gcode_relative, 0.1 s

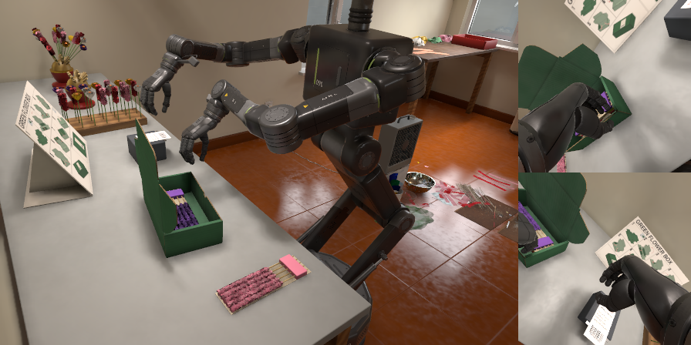R 506 -328 984, 1 0 -100, 94 35 1, 21, tips 15 29 124, 21 65 125, 4 65 125, -13 66 121, -27 68 109. L 440 -133 886, 1 18 -98, -100 1 -1, 22, tips 15 -29 125, 21 -66 126, 4 -65 126, -12 -66 122, -28 -68 109. Base. Camera 733 874 1439, -40 -77 -50, -90 43 6

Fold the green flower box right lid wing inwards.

T1 G91 G1 X3.8 Y1.9 Z-1.4 A-0.1 B0.2 C0.0 S21.6
T2 G91 G1 X3.4 Y1.7 Z-1.5 A-0.1 B0.2 C0.0 S22.4
M100 (base) 1.1 0.7 0.0
